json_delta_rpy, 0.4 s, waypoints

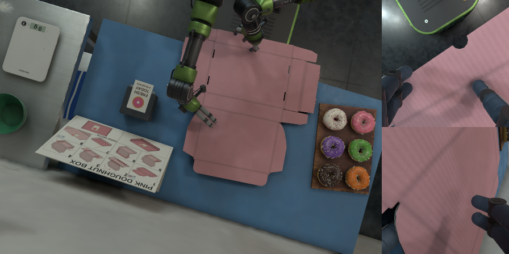R 699 -117 49, 33 71 -62, 25 56 79, 63, tips 0 -41 146, 12 39 146, -12 39 146. L 346 -54 28, -5 -7 -100, 57 81 -8, 75, tips 0 43 152, 12 -49 152, -12 -49 152. Base. Camera 793 -157 1377, -3 -1 -100, -28 96 0

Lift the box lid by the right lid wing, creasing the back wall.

{"right": {"position": {"x": -0.1, "y": -0.2, "z": 0.0}, "rotation": {"roll": 0.1, "pitch": 0.0, "yaw": 0.0}, "thumb": {"thumb_x": 0.0, "thumb_y": 0.1, "thumb_z": 0.0}, "index": {"index_x": 0.0, "index_y": 0.1, "index_z": 0.0}, "middle": {"middle_x": 0.0, "middle_y": 0.1, "middle_z": 0.0}}, "left": {"position": {"x": 24.4, "y": 7.0, "z": 16.6}, "rotation": {"roll": -4.9, "pitch": -5.7, "yaw": 3.8}, "grip": 0.82, "thumb": {"thumb_x": 0.0, "thumb_y": 15.3, "thumb_z": -6.1}, "index": {"index_x": 0.0, "index_y": -10.4, "index_z": -5.5}, "middle": {"middle_x": 0.0, "middle_y": -10.4, "middle_z": -5.5}}, "base": {"forward": 0.1, "left": 0.1, "turn_left": 0.0}}
